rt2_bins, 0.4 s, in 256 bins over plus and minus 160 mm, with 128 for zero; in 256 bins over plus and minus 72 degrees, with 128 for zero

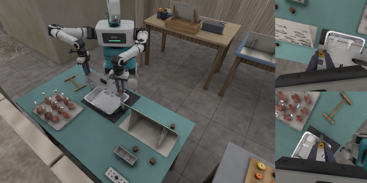R 420 -198 251, 0 1 -100, -99 16 0, 25. L 621 101 250, 0 0 -100, -21 -98 0, 25. Base. Camera 1478 269 1091, -71 -4 -70, -5 100 -1

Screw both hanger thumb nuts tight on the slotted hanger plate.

0 128 128 128 128 128 128 183 128 128 128 128 128 127 183 128 128 128
